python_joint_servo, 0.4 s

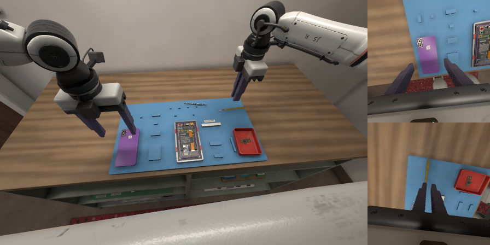R joints 87 46 -85 87 -92 93 -47, 520 -268 105, 0 0 -100, -100 3 0, 13. L joints 118 40 -119 116 105 -72 66, 400 165 124, 1 -1 -100, -5 -100 1, 86. Torso joints 396. Base. Head -8 54. Camera 142 -9 495, 58 -8 -81, -13 -99 0
right.servo_j([1.521, 0.798, -1.488, 1.517, -1.609, 1.618, -0.828])
right.gripper.move(0.013)
left.servo_j([2.055, 0.700, -2.070, 2.025, 1.833, -1.256, 1.146])
left.gripper.move(0.086)
torso.move(0.396)
base.move(0.000, 0.000, 0.000)
head.move(-0.132, 0.950)

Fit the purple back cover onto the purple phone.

right.servo_j([1.617, 0.916, -1.415, 1.787, -1.498, 1.759, -0.664])
left.servo_j([2.054, 0.700, -2.070, 2.024, 1.833, -1.256, 1.146])
head.move(-0.134, 0.949)
